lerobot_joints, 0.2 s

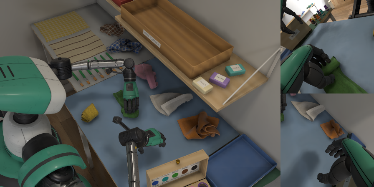R joints 70 78 -52 141 60 -77 55, 441 -208 128, 1 0 -100, 99 11 0, 60, tips 15 9 124, 21 84 125, 4 84 125, -13 85 121, -27 87 109. L joints 77 30 -64 71 112 -91 -86, 518 74 32, -10 -15 -98, 52 84 -18, 32, tips 15 -23 124, 21 -71 125, 4 -71 125, -12 -71 122, -27 -73 110. Torso joints 171. Base. Camera 79 -652 1092, 38 54 -75, 82 -57 1
{"right_j1.pos": 70.1, "right_j2.pos": 78.0, "right_j3.pos": -51.8, "right_j4.pos": 140.7, "right_j5.pos": 60.5, "right_j6.pos": -76.9, "right_j7.pos": 55.2, "right_grip.pos": 62, "right_thumb_x.pos": 15.2, "right_thumb_y.pos": 9.4, "right_thumb_z.pos": 124.3, "right_index_x.pos": 21.0, "right_index_y.pos": 84.2, "right_index_z.pos": 125.2, "right_middle_x.pos": 4.0, "right_middle_y.pos": 84.4, "right_middle_z.pos": 125.1, "right_ring_x.pos": -12.9, "right_ring_y.pos": 84.5, "right_ring_z.pos": 121.2, "right_little_x.pos": -27.2, "right_little_y.pos": 87.2, "right_little_z.pos": 109.2, "left_j1.pos": 76.6, "left_j2.pos": 30.2, "left_j3.pos": -63.5, "left_j4.pos": 70.5, "left_j5.pos": 112.2, "left_j6.pos": -90.9, "left_j7.pos": -85.5, "left_grip.pos": 34, "left_thumb_x.pos": 14.6, "left_thumb_y.pos": -23.3, "left_thumb_z.pos": 124.2, "left_index_x.pos": 21.2, "left_index_y.pos": -70.8, "left_index_z.pos": 125.4, "left_middle_x.pos": 4.1, "left_middle_y.pos": -70.6, "left_middle_z.pos": 125.2, "left_ring_x.pos": -12.4, "left_ring_y.pos": -70.6, "left_ring_z.pos": 122.0, "left_little_x.pos": -27.4, "left_little_y.pos": -72.8, "left_little_z.pos": 109.6, "t1.pos": 171.1, "forward.pos": 0.0, "left.pos": 0.0, "turn_left.pos": 0.0}

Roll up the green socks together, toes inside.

{"right_j1.pos": 70.1, "right_j2.pos": 78.0, "right_j3.pos": -51.8, "right_j4.pos": 140.7, "right_j5.pos": 60.5, "right_j6.pos": -76.9, "right_j7.pos": 55.2, "right_grip.pos": 62, "right_thumb_x.pos": 15.2, "right_thumb_y.pos": 9.3, "right_thumb_z.pos": 124.3, "right_index_x.pos": 20.9, "right_index_y.pos": 83.9, "right_index_z.pos": 125.1, "right_middle_x.pos": 4.0, "right_middle_y.pos": 84.8, "right_middle_z.pos": 125.1, "right_ring_x.pos": -12.9, "right_ring_y.pos": 84.6, "right_ring_z.pos": 121.1, "right_little_x.pos": -27.2, "right_little_y.pos": 87.2, "right_little_z.pos": 109.2, "left_j1.pos": 78.7, "left_j2.pos": 31.3, "left_j3.pos": -65.8, "left_j4.pos": 75.8, "left_j5.pos": 106.5, "left_j6.pos": -89.3, "left_j7.pos": -81.1, "left_grip.pos": 38, "left_thumb_x.pos": 14.6, "left_thumb_y.pos": -20.3, "left_thumb_z.pos": 124.2, "left_index_x.pos": 21.2, "left_index_y.pos": -73.8, "left_index_z.pos": 125.4, "left_middle_x.pos": 4.1, "left_middle_y.pos": -73.6, "left_middle_z.pos": 125.2, "left_ring_x.pos": -12.4, "left_ring_y.pos": -73.6, "left_ring_z.pos": 122.0, "left_little_x.pos": -27.4, "left_little_y.pos": -75.8, "left_little_z.pos": 109.6, "t1.pos": 171.1, "forward.pos": -0.2, "left.pos": 0.2, "turn_left.pos": 0.0}
